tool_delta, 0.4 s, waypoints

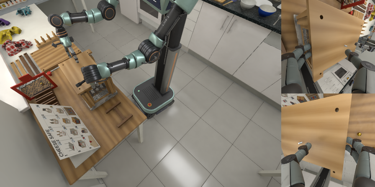R -461 668 677, 14 93 -34, -63 35 70, 90, tips 0 -54 146, 12 53 147, -12 53 147. L -320 657 495, -40 78 48, -51 -62 59, 90, tips 0 54 145, 12 -52 146, -12 -53 146. Base. Camera 1734, -2 86 51, 100 2 0

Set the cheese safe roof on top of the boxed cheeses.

R498492505503500499486t500500500i500481500m500483500 L498507506496500500485t500500501i500514501m500522500 B500500500
